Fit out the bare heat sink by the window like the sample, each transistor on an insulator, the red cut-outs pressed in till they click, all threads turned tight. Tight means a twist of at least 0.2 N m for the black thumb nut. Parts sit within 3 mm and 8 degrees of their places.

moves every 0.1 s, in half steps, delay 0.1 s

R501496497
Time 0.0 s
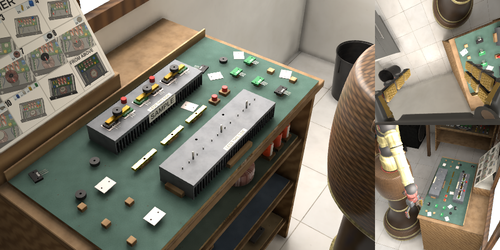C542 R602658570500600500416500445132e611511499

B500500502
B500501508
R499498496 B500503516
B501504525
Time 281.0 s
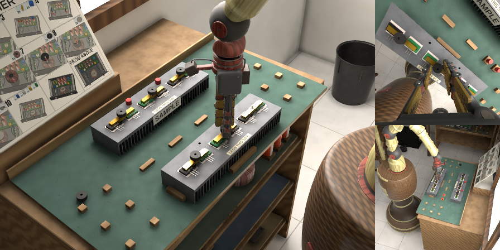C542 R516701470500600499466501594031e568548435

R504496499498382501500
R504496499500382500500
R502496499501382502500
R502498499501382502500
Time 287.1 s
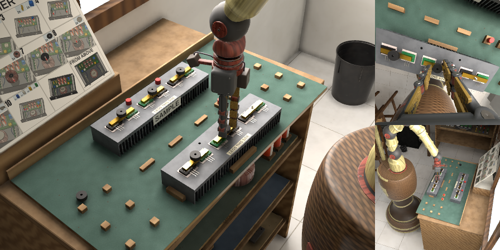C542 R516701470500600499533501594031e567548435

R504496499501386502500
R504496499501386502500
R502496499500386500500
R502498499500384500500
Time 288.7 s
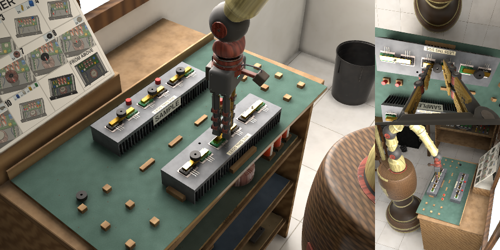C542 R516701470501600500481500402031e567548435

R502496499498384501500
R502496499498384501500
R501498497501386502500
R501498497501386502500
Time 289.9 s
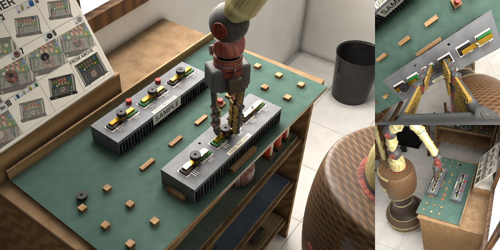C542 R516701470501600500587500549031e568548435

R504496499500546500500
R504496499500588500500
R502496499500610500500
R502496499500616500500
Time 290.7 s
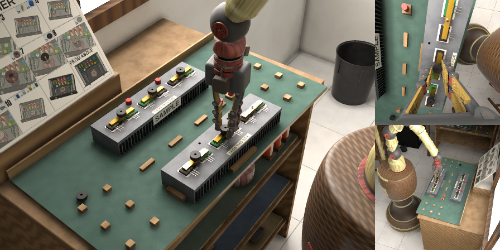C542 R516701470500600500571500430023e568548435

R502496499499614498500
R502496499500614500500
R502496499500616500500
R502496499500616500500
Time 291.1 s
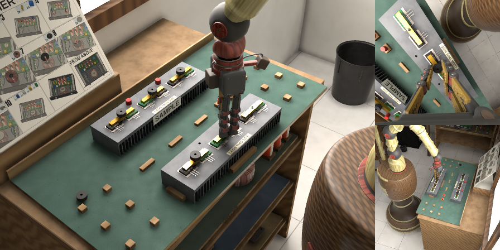C542 R516701470500600500510499400023e568548435

R501496497502616499500
R501496497501616497500
R502496499499616498500
R502496499500616500500
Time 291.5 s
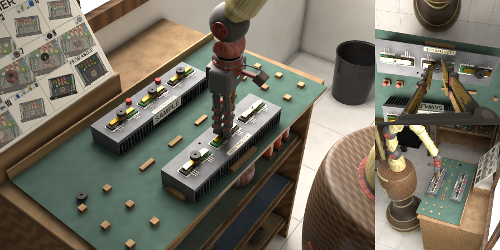C542 R516701470501600499427500431023e567548435

R502496499502616499500
R502496499502616499500
R502496499502616499500
R502496499502616499500
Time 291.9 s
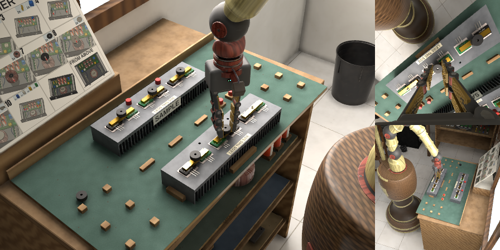C542 R516701470500600499400500505023e567548435

R502496499502616499500
R502496499502616499500
R502496499500618500500
R502496499500618500500
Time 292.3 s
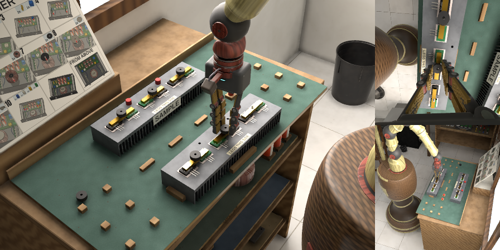C542 R516701470500600499427501568023e568548435

R502496499500618500500
R502496499499610498500
R502496499500574500500
hold
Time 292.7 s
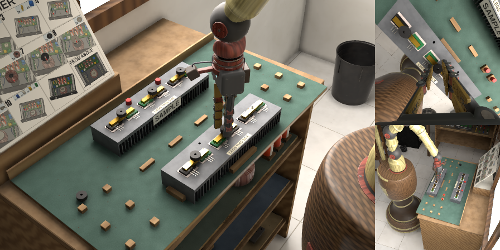C542 R516701470500600499494501600024e567548435

hold
hold
R504496499501510497500
R504496499501518497500
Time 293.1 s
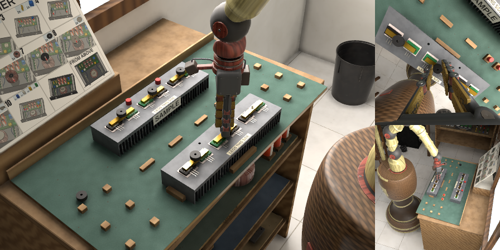C542 R516701470499600499501501600023e568548435

R504496499500516500500
hold
hold
R504496499500502500510
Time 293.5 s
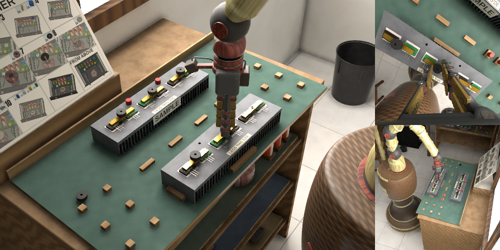C542 R516701470500600500509500600023e568548435

R504496499500502500508
hold
hold
hold
hold
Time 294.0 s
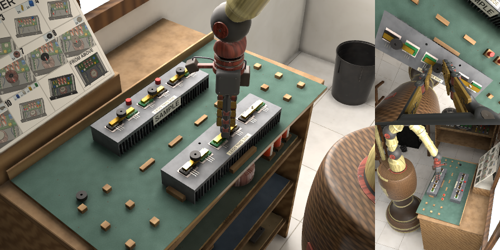C542 R516701470500600499510501599031e568547435

hold
hold
R502482499
R497466497500496500500
R479452489500482500500
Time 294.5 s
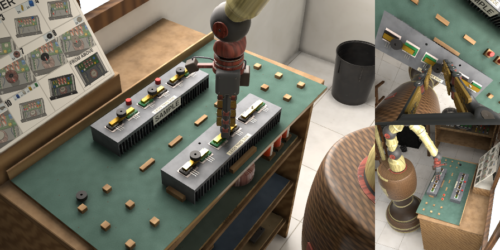C542 R516699470500600499510501599031e569546434

R453452478500464500500
R425462467500444500500
R408476459500430500500
R398486454500422500500
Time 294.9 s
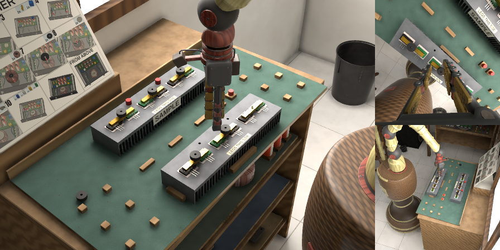C542 R502691464500600500474500597031e566546430

R398492454498422501500
R398498454498422501500
R400500453499422503500
R400506453499422503500
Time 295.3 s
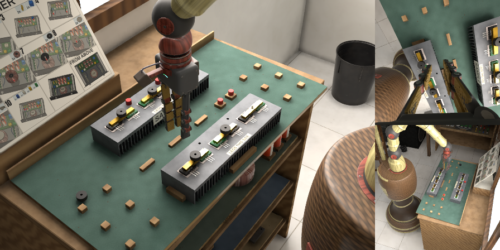C542 R484691456501600500433501574031e553550428

R400508453499422503500
R398514454499422503500
R399516456499422503500
R401522457499424503500
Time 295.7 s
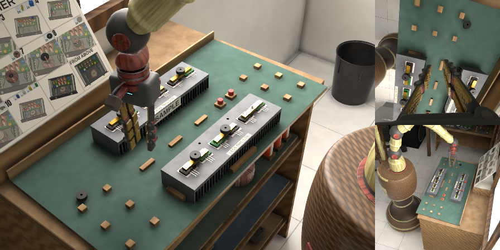C542 R463693446501600500404501528031e539558426

R401528457499424503500
R406538458499426503500
R411546460499432503500
R427554467499444503500
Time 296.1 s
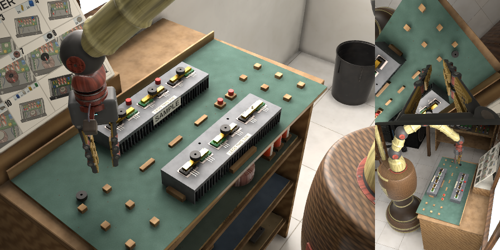C542 R441701437501600500404501470031e524569423

R445558474499458503500
R469548486499474503500
R487534494499488503500
R499516498
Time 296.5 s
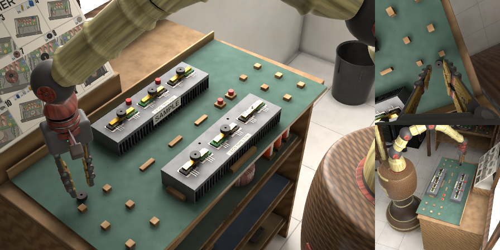C542 R432711433501600500413501451031e516578422

hold
R503496501501500502500
hold
R502498499
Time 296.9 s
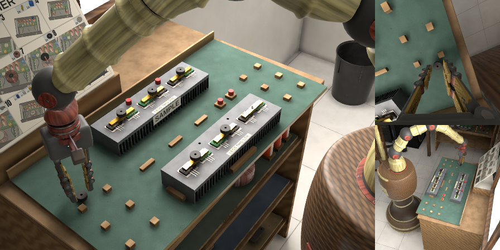C542 R432713433500600500413500450031e516579422

R502500499
R504506499501500502500
R504510499
R504516499
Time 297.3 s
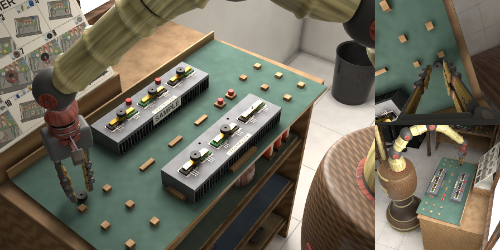C542 R432714433500600500413500451031e516579422

R502514499
R502512499
R502504499
hold
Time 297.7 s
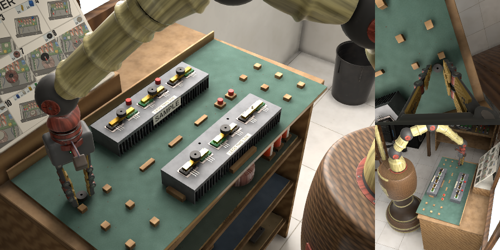C542 R432717433499600500413500451031e514581423

hold
R502496499500500500469
hold
hold
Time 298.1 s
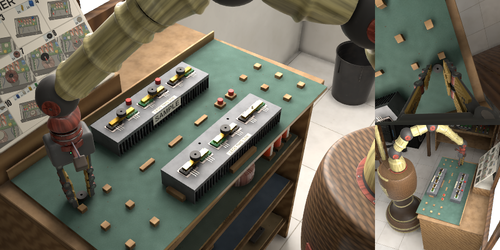C542 R432717433500600500413500451031e514581423

hold
hold
hold
hold
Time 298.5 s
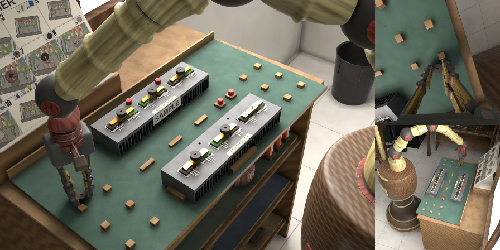C542 R432717433500600500413500451024e514581423

hold
hold
hold
hold
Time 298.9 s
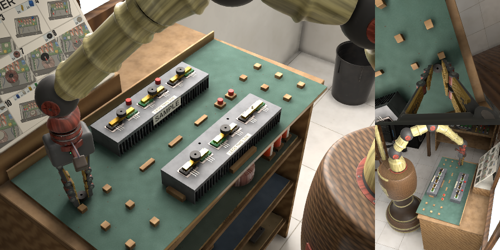C542 R432717433500600500413500451023e514581423

hold
R504482499
R509466501500496500500
R526448511500480500500
R548442524500462500500
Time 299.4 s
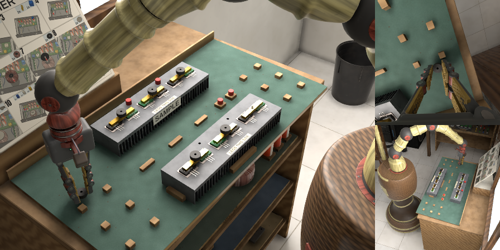C542 R435711435499600500418500443023e517577423

R571444539500446500500
R586452548500434500500
R593462551499426498500
R593468551501422497500
